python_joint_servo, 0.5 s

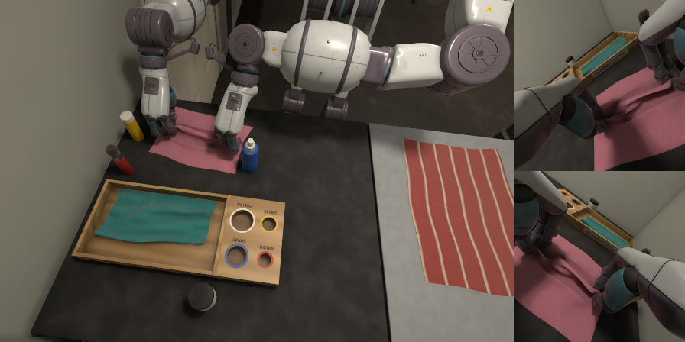R joints 8 31 11 113 35 -70 -2, 555 -426 21, -1 0 -100, 100 9 -1, 1, tips 21 40 154, 30 62 154, 6 62 154. L joints 71 5 -92 95 17 -89 92, 558 -248 21, 0 0 -100, -100 1 0, 0, tips 21 -45 154, 30 -65 155, 5 -62 155. Torso joints 525. Base. Camera 970 -109 625, -49 -7 -87, -21 98 4
right.servo_j([0.134, 0.537, 0.188, 1.967, 0.609, -1.221, -0.038])
right.gripper.move(0.001)
right.move_thumb(0.021, 0.040, 0.154)
right.move_index(0.030, 0.062, 0.154)
right.move_middle(0.006, 0.062, 0.154)
left.servo_j([1.232, 0.082, -1.611, 1.660, 0.300, -1.562, 1.600])
left.gripper.move(0.000)
left.move_thumb(0.021, -0.045, 0.154)
left.move_index(0.030, -0.065, 0.155)
left.move_middle(0.005, -0.062, 0.155)
torso.move(0.525)
base.move(0.000, 0.000, 0.000)

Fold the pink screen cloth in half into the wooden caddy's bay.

right.servo_j([0.134, 0.541, 0.192, 1.974, 0.613, -1.227, -0.034])
right.gripper.move(0.000)
right.move_thumb(0.024, 0.072, 0.143)
right.move_index(0.029, 0.047, 0.147)
right.move_middle(0.007, 0.054, 0.150)
left.servo_j([1.236, 0.082, -1.606, 1.665, 0.302, -1.571, 1.596])
left.move_thumb(0.024, -0.076, 0.142)
left.move_index(0.029, -0.046, 0.147)
left.move_middle(0.006, -0.052, 0.150)
